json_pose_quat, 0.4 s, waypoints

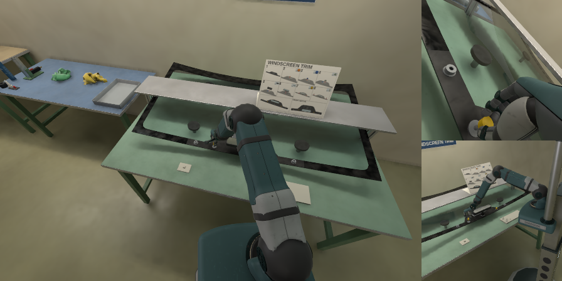R 697 112 910, 0 0 -100, 99 15 0, 14, tips 15 32 124, 24 59 126, 6 63 125. Base. Camera 17 169 1749, 64 -3 -77, -5 -100 0
{"arm": {"position": [0.697, 0.112, 0.910], "rotation": [0.001, -0.652, -0.758, 0.001], "gripper": 0.014, "thumb": [0.015, 0.032, 0.124], "index": [0.024, 0.059, 0.126], "middle": [0.006, 0.063, 0.125]}, "base": [0.000, 0.000, 0.000]}

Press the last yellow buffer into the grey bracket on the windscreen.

{"arm": {"position": [0.697, 0.113, 0.901], "rotation": [0.014, -0.668, -0.744, -0.011], "gripper": 0.000, "thumb": [0.016, 0.042, 0.121], "index": [0.023, 0.054, 0.124], "middle": [0.006, 0.059, 0.124]}}
